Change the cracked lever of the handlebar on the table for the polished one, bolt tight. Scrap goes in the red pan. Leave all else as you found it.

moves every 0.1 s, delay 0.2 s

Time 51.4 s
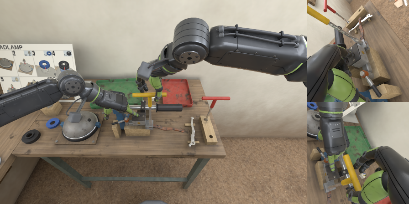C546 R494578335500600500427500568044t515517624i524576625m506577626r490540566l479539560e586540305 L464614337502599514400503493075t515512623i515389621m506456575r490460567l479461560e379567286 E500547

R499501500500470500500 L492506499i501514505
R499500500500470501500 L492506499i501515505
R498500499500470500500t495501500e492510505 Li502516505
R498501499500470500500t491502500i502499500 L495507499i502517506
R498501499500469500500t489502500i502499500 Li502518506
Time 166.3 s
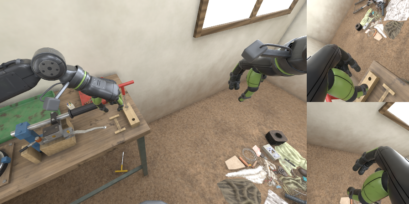C546 R558569327500600500501500600034t515522624i523572625m506571626r490540566l478539560e622532260 L460595331499599513400500492016t515475625i515431625m507457575r490460566l478461560e375557283 E500547

B482470416
B482469415
B483469415
B483469415
B483470417
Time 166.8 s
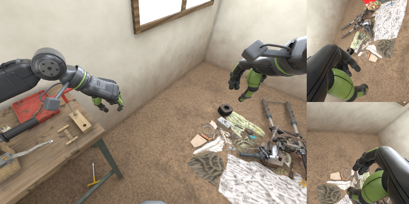C546 R558569327500600500501500600034t515522624i523572625m506571626r490540566l478539560e622532260 L460595331499599513400500492016t515475625i515431625m507457575r490460566l478461560e375557283 E500547

B484471419
B484472421
B484472423
B485473428
B487475431
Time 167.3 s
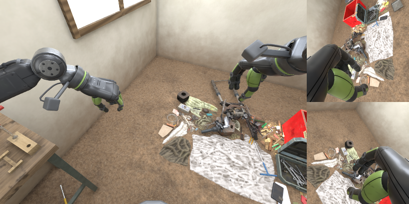C546 R558569327500600500501500600034t515522624i523572625m506571626r490540566l478539560e622532260 L460595331499599513400500492016t515475625i515431625m507457575r490460566l478461560e375557283 E500547

B488477436
B489478440
B489480446
B490482451
B492484458
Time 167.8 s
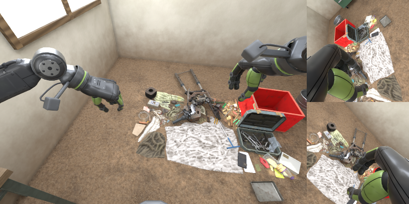C546 R558569327500600500501500600034t515522624i523572625m506571626r490540566l478539560e622532261 L460595331499599513400500492016t515475625i515431625m507457575r490460566l478461560e375557283 E500547

B494487464
B495489470
B496491476
B497494483
B498497490
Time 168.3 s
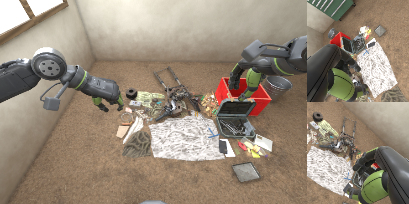C546 R558569327500600500501500600034t515522624i523572625m506571626r490540566l478539560e622532261 L460595331499599513400500492016t515475625i515431625m507457575r490460566l478461560e375557283 E500547

hold
hold
hold
hold
hold
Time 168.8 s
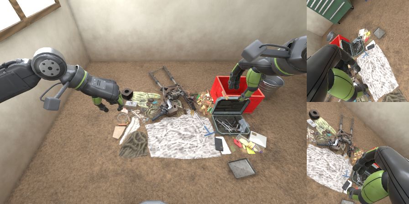C546 R558569327500600500501500600034t515522624i523572625m506571626r490540566l478539560e622532261 L460595331499599513400500492016t515475625i515431625m507457575r490460566l478461560e376557283 E500547

hold
R500500499 L500500499
R500503499e500504500 L500503499e500504500
R500507499e500508500 L500507499e500508500
R500510499e500511500 L500510499e500511500
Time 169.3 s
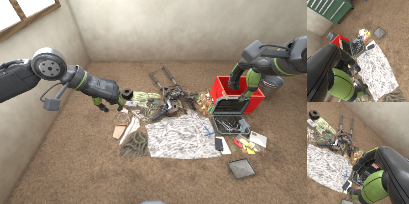C546 R558570327500600500501500600034t515522624i523572625m506571626r490540566l478539560e622532261 L460596331499599514400500492016t515475625i515431625m507457575r490460566l478461560e375557283 E500547

R500512499e500514500 L500512499e500514500
R499516499e500518500 L499516499e500518500
R499519499e500521500 L499519499e500521500
R500522499e500523500 L500522499e500523500
R500524499e500524500 L500525499e500524500
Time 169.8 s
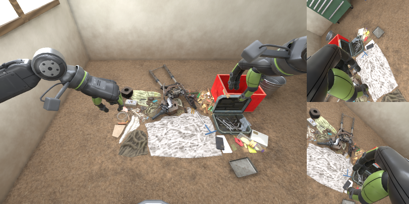C546 R558569327500600500501500600034t515522624i523572625m506571626r490540566l478539560e622531261 L460595331499599513400500492016t515475625i515431625m507457575r490460566l478461560e375557283 E500547

R500528499e501525500 L500528499e500525500
R500526499e501524500 L500526499e500524500
R500521499e500521500 L500521499e500522500
R499519499e500520500 L500519499e500521500
R499518499e500520500 L499518499e500520500
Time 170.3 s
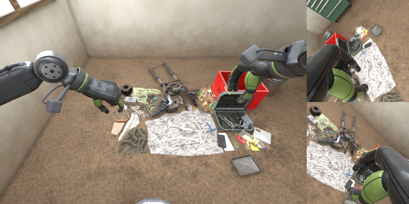C546 R558571327500600500501500600034t515522624i523572625m506571626r490540566l478539560e622531261 L460597331499599513400500492016t515475625i515431625m507457575r490460566l478461560e375557283 E500547

R500519499e500521500 L499519499e500520500
R500519499e500521500 L500520500e500520500
R500519499e500521500 L500520499e500520500
R500520499e500521500 L500520499e500521500
R500520499e500520500 L500519499e500521500
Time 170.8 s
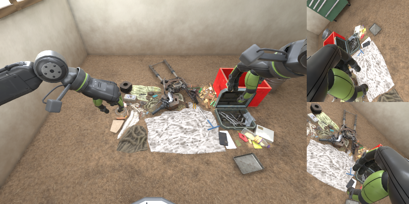C546 R558571327500600500501500600034t515522624i523572625m506571626r490540566l478539560e622532261 L460597332499599513400500492016t515475625i515431625m507457575r490460566l478461560e375558283 E500547

R500519499e500519500 L500519500e500520500
R500517500e500518500 L500517500e500518500
R499517500e500518500 L500517499e500518500
R499518499e500519500 L500518499e500519500
R500519499e500520500 L499519499e500520500
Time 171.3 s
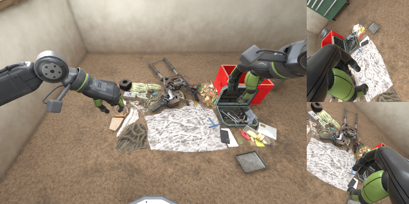C546 R558571327500600500501500600034t515522624i523572625m506571626r490540566l478539560e622532261 L460597332499599513400500492016t515475625i515431625m507457575r490460566l478461560e376558283 E500547

R500518499e500520500 L499519500e500519500
R500519500e500520500 L500519500e500520500
R500519500e500520500 L500519499e500520500
R500518500e500520500 L500519499e500520500
R500520499e500521500 L500520500e500521500
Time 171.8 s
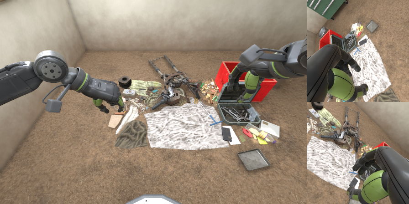C546 R558571327500600500501500600034t515522624i523572625m506571626r490540566l478539560e622532261 L460597332499599513400500492016t515475625i515431625m507457575r490460566l478461560e375558283 E500547

R500520499e500520500 L500520500e500520500
R500519500e500519500 L500519500e500519500
R499517500e500519500 L499517499e500519500
R499519499e500521500 L499519499e500521500
R500520499e500522500 L500520500e500521500
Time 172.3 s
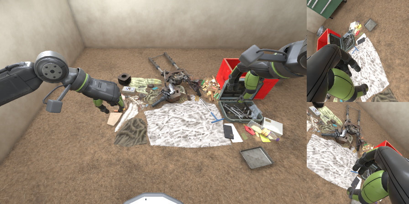C546 R558571327500600500501500600034t515522624i523572625m506571626r490540566l478539560e622531261 L460597332499599513400500492016t515475625i515431625m507457575r490460566l478461560e375557283 E500547

R500520500e500521500 L500520500e500521500
R500521500e500521500 L500521500e500522500
R500520500e500521500 L500520499e500521500
R500520500e500521500 L500520500e500520500
R500521500e500521500 L500521500e500521500
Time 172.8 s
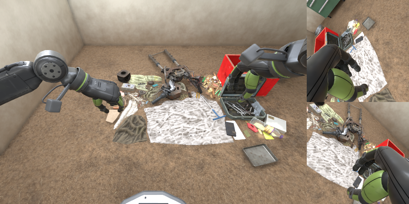C546 R558571327500600500501500600034t515522624i523572625m506571626r490540566l478539560e622532261 L460597332499599513400500492016t515475625i515431625m507457575r490460566l478461560e376558283 E500547

R500520499e500521500 L500521500e500521500
R500519499e500520500 L500519499e500520500
R500518500e500518500 L500517499e500519500
R500517500e500517500 L500516500e500518500
R500515500e500517500 L500516500e500517500
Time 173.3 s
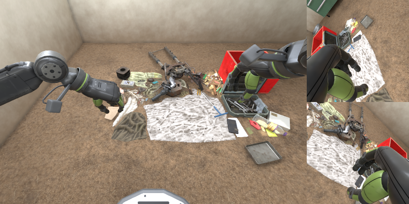C546 R558571327500600500501500600034t515522624i523572625m506571626r490540566l478539560e622532261 L460597331499599513400500492016t515475625i515431625m507457575r490460566l478461560e375558283 E500547

R500513500e499516500 L499514500e500516500
R499510500e499514500 L499510500e500514500
R499507500e499510500 L500507500e501510500
hold
hold
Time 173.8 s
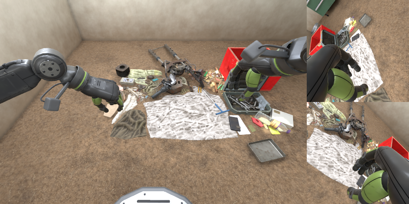C546 R558569327500600500501500600034t515522624i523572625m506571626r490540566l478539560e622531261 L460595332499599513400500492016t515475625i515431625m507457575r490460566l478461560e376557284 E500547

R500500499
hold
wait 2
E506501
E524501
E553501
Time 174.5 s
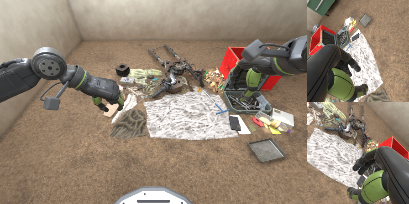C546 R558569327500600500501500600034t515522624i523572625m506571626r490540566l478539560e622531261 L460595332499599513400500492016t515475625i515431625m507457575r490460566l478461560e376557284 E500547

E585502
E614502
E637503
E653503
E658503
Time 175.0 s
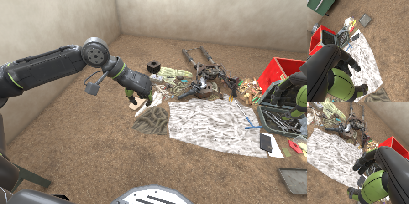C547 R589569297500600500538500593034t515522624i523572625m506571626r490540566l478539560e624531212 L500595337504599513404500529016t515475625i515431625m507457575r490460566l478461560e403557324 E522547

E654503
E641503
E619503
E590502
E556501
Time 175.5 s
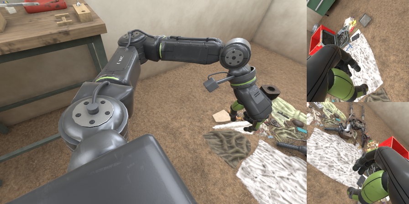C548 R605569202500600500595500530034t515522624i523572625m506571626r490540566l478539560e562531120 L579595296512599505461500592016t515475625i515431625m507457575r490460566l478461560e507557362 E572548

hold
hold
hold
hold
hold
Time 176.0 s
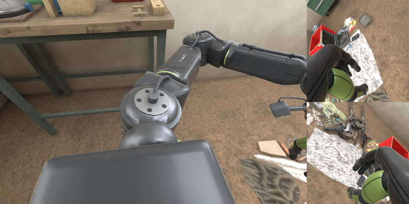C548 R597569181500600500599500511034t515522624i523572625m506571626r490540566l478539560e539531110 L590595279513599503480500598016t515475625i515431625m507457575r490460566l478461560e532557357 E583549

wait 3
L501499499
L502499497499499500500
L503498495498498500500e504506497
L503498493497497501500e505511496
L504497491497497501500e507511495
L506496489496496501500e508511494
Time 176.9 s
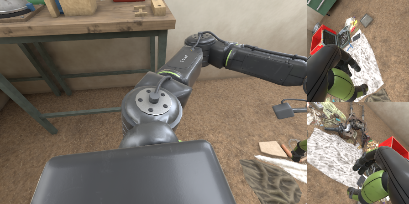C548 R597569181500600500599500511034t515522624i523572625m506571626r490540566l478539560e539531110 L591594277513599501478502597016t515475625i515431625m507457575r490460566l478461560e533559356 E583549

L506495488495495501500e507514494
L507494488494493501500e507519492
L508494487492492502500e507522491
L509494487491491502500e506524490
L510494488490490503500e505526489
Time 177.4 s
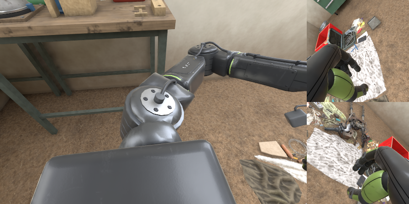C548 R597569181500600500599500511034t515522624i523572625m506571626r490540566l478539560e539531110 L594592271511599493468510594016t515475625i515431625m507457575r490460566l478461560e537568352 E583549

L511493490488488504500e504528487
L512493492487486505500e502531486
L512493496485485507500e500534484
L514495500483483508500e496536483
L515498506482481510500e492537482
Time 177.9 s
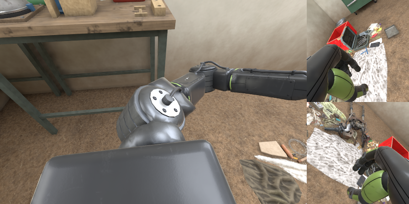C548 R597569181500600500599500511034t515522624i523572625m506571626r490540566l478539560e539531110 L599588264506596474447525581016t515475625i515431625m507457575r490460566l478461560e539584345 E583549

L515501512481479511500e488539480
L515506520480477513500e485540478
L515512527480475516500e481539477
L513519535479473518500e476538475
L509527542478471519500e471537475
